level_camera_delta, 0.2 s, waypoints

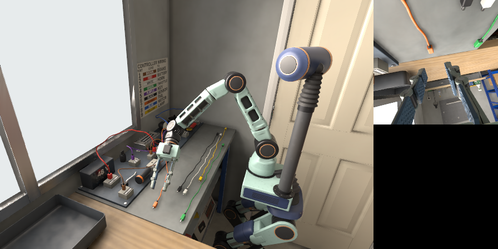R -97 598 718, -20 57 -80, 97 2 -23, 40. Base. Camera 678, 1 40 91, 100 -3 0

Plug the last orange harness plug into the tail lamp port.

R498522492499505498500 B499500500
